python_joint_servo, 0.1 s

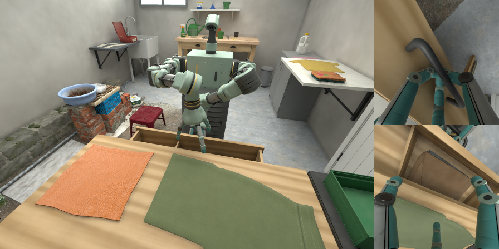R joints 96 2 -82 55 -123 115 106, 596 32 903, 0 14 -99, 1 99 14, 142, tips 0 -82 147, 71 41 147, -71 41 147. L joints 102 2 -128 125 -165 96 -72, 464 8 747, 65 0 -76, -76 0 -65, 2, tips 0 13 147, 5 5 143, -5 5 143. Torso joints 218. Base. Camera 1150 122 1358, -80 -19 -57, -24 97 1
right.servo_j([1.683, 0.039, -1.429, 0.954, -2.150, 2.009, 1.845])
right.gripper.move(0.142)
right.move_thumb(0.000, -0.082, 0.147)
right.move_index(0.071, 0.041, 0.147)
right.move_middle(-0.071, 0.041, 0.147)
left.servo_j([1.777, 0.040, -2.226, 2.181, -2.878, 1.669, -1.256])
left.gripper.move(0.002)
left.move_thumb(0.000, 0.013, 0.147)
left.move_index(0.005, 0.005, 0.143)
left.move_middle(-0.005, 0.005, 0.143)
torso.move(0.218)
base.move(0.000, 0.000, 0.000)

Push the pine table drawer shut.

right.servo_j([1.683, 0.037, -1.430, 0.948, -2.150, 2.009, 1.841])
left.servo_j([1.775, 0.047, -2.221, 2.158, -2.871, 1.651, -1.269])
left.gripper.move(0.042)
left.move_thumb(0.000, -0.020, 0.125)
left.move_index(-0.029, 0.017, 0.112)
left.move_middle(0.028, 0.017, 0.113)
base.move(0.010, 0.000, 0.000)
